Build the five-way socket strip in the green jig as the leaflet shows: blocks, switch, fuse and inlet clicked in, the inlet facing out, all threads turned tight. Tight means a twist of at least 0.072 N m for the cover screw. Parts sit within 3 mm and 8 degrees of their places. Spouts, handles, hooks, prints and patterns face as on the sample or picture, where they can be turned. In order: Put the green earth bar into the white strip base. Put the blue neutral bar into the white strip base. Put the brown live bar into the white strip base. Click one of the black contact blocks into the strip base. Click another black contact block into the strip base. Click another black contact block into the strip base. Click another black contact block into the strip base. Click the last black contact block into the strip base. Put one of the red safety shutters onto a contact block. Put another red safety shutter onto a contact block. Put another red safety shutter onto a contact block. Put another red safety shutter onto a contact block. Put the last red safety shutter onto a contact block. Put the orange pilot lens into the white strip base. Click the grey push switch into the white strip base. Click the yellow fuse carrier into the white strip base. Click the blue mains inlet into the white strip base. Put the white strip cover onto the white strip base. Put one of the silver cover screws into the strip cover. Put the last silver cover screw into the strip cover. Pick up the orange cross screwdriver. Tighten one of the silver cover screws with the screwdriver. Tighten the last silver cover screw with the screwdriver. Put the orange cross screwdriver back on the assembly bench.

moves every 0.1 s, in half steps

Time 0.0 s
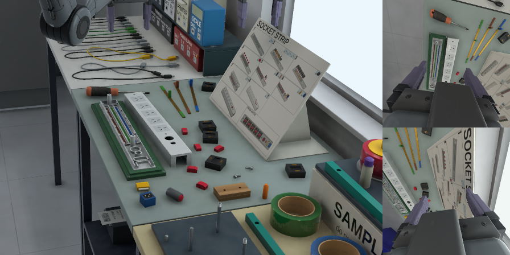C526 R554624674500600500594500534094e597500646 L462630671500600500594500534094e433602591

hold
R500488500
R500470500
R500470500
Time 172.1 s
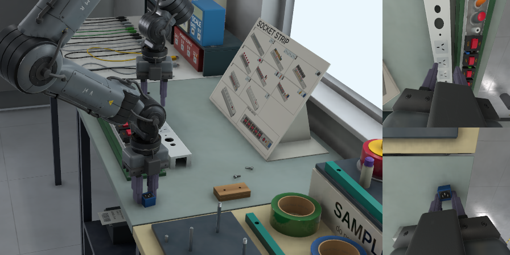C526 R483693549500600500413500450026e435588492 L483670632500600500401500487040e480576704

R509472510500490500500
R519446521500476500500
R525454528500454500500
R527474530500432500500
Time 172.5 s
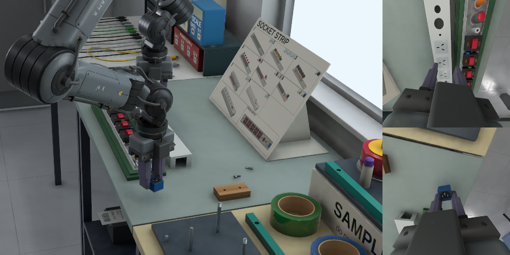C526 R487685554500600500430501429026e443590486 L483670632500600500401500487040e480576704

R525484531499424501500
R524488530499422501500
R524490530500422500500
R524490530500424500500
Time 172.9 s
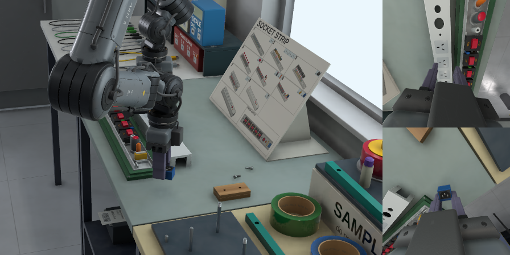C526 R492682560500600500482500402026e460596482 L483670632500600500401500487040e480576704

R522490528501424501500
R522490528501422501500
R521492530500424500500
R524492530500424500500
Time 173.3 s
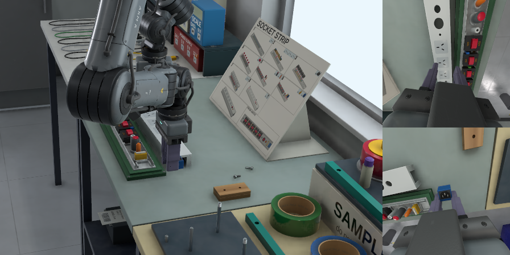C526 R497680567501600500541500409026e467600484 L483670632500600500401500487040e480576704

R525490531504424499500
R522490531510426496500
R522492531522430491500e497500500
R522490534535434488500e501490483
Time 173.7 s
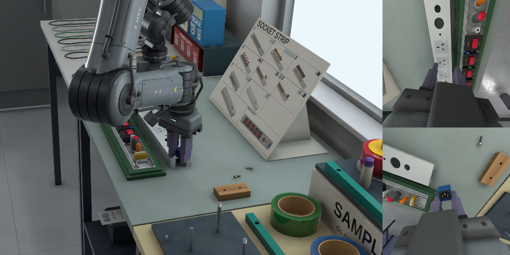C526 R502678574503599513583505445026e468601487 L483670632500600500401500487040e480576704

R521490535541438483500e528482462
R521490532541440480500e550476450 L503498495499500499507
R522488534540440473500e554474452 L520494471485500486500
R521488532539444468500e546476462 L536486447473502473500
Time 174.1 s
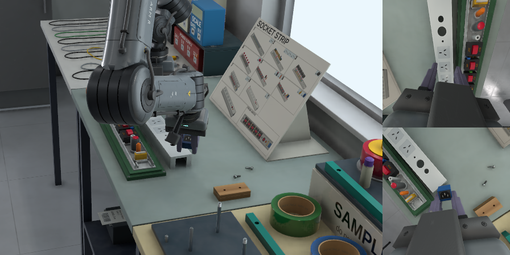C526 R507676582506590544599498490026e476597478 L486670627508599492401507487047e478576705

R514490528533454471500e531482472 L536482447469500468500e428494543
R513490521526466475500 L537482451468500467500e407500543
R512492519521470476500 L535484458468500467500e405506531
R514492519521470473500 L538480453464500462500e407518516
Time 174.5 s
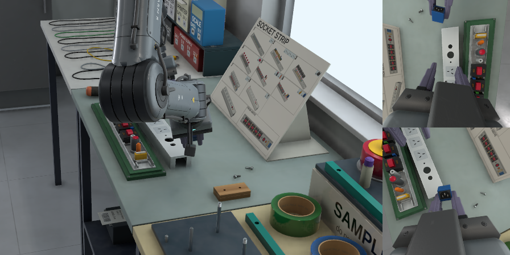C526 R510674587508578563596478516026e482594474 L494666617530590470405526483047e462576712

R518488524526468466500 L549476443457500455500e406532500
R520488528528468465500 L555478438455498452500e434540483
R522486531522474470500 L562488431464498460500e485548462
R525488528514482480500 L568502426475500472500e521552449
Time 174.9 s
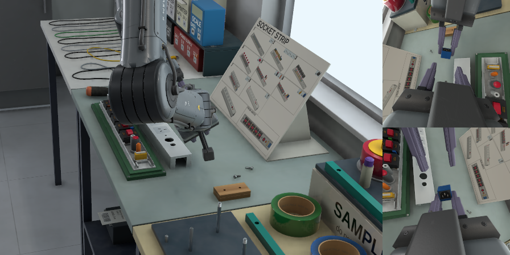C526 R514671593509563577583453529026e486594474 L506663602555565448417548472047e450585708

R516494515506492489500 L557516438487500485500e531544451
R504498504 L536524462496500496460
L514518485500500500460
L503506497500498500460
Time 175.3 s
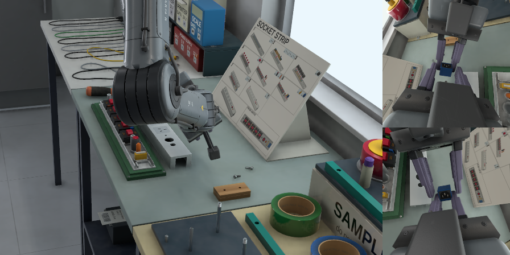C526 R516670594509561578581450530026e487595475 L513666595557561445418550471047e455592701

hold
L500500500500500500500
L500500500500500500467
hold
hold
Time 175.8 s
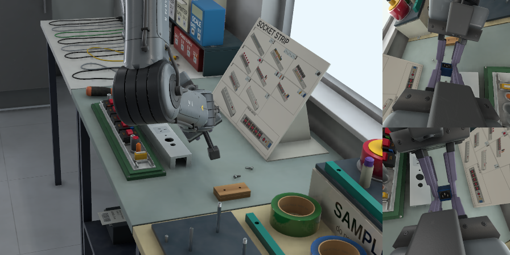C526 R515670595509561578581450530026e487595475 L513666595558561446419550470026e455592700

hold
hold
R500500500500500500512
hold
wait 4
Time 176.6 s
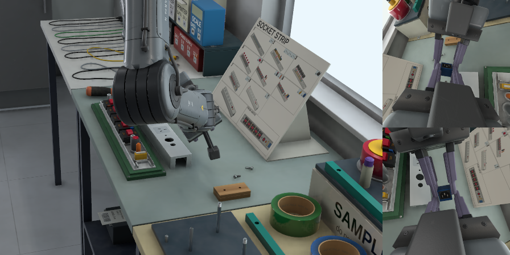C526 R515670595509561578581450530038e487595475 L513667595558561446419550470026e455592700

hold
hold
R498488467499500501500 L470494500503500503500
R494480433491500502500 L438492496506498510500
R493492407466500504500 L423510477521494532500
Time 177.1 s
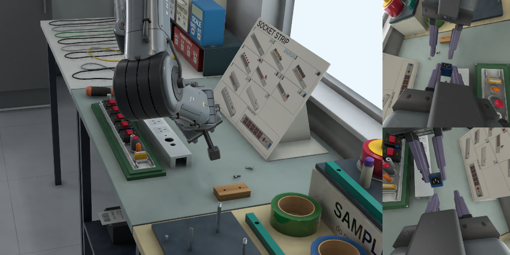C526 R514668585508567574582453533038e488590469 L504666594553568449416545471026e452592701

R492504403443500508500 L426528464535490552500
R500508409437500508500 L438530464542488553500e510550430
R499508418440500508500 L445526468540488548500e464566406
R494508425444500507500 L448526471537486545500e421574381
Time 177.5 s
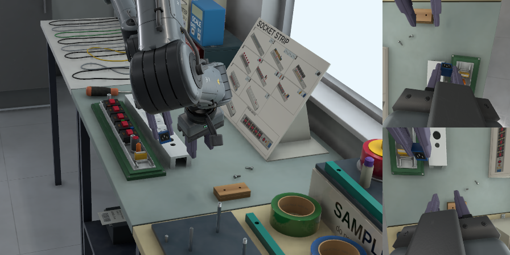C526 R514669568505590543584473548038e495584465 L492672587529592473406521472026e450602687

R496508429450500507500e540518526 L452528476536486540500
R497506430451500508500e554528540 L452528476536488538500
R502504436459500505500e557524543 L460532479529490530500
R503502444469498501500e542514529 L474540486515494516500
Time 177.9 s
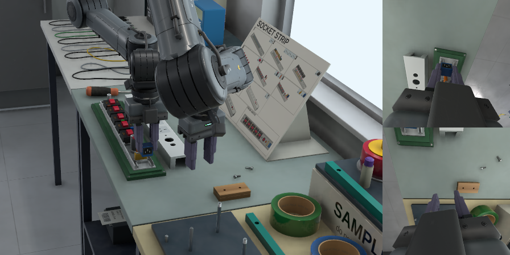C526 R514670551501600507584496554038e505587471 L481679581501600499406501466026e435613659

R501502459480498502500e523508517 L489536494505498506500
R500502482491500502500
L499504499
L499500499
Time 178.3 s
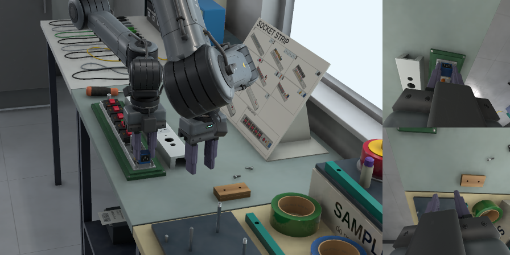C526 R514670547500600501584500554038e507588472 L480683581500600500406500466026e436613657

hold
hold
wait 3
L500502500
L500506500499500499500
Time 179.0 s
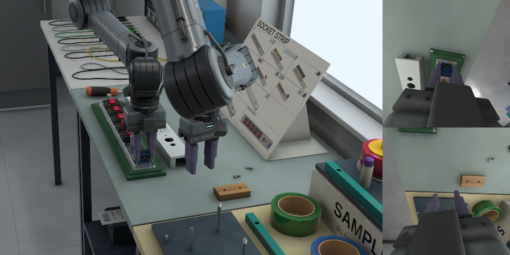C526 R514670547500600500584500554038e507588473 L480683581500600500406500466026e436613657

L500508500
L500510500
L500510500
L500510500
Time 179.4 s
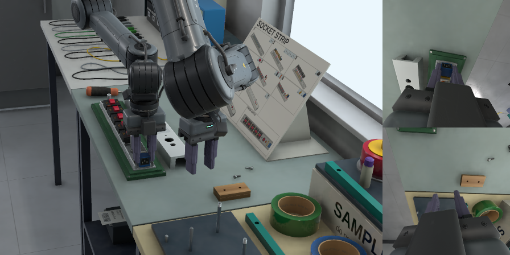C526 R514670547500600500584500554038e507588473 L480685581501600500406501466026e438613658

L500510500
L500512500
L500516500
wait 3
L500520500
L500522500
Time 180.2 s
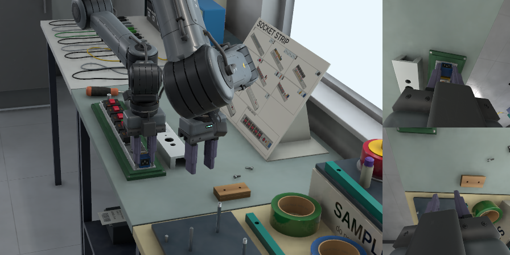C526 R513671547500600501584500554038e507588473 L480686581500600500406500466026e438613657

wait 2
L500526500
L500528500
L500528500
L500528500
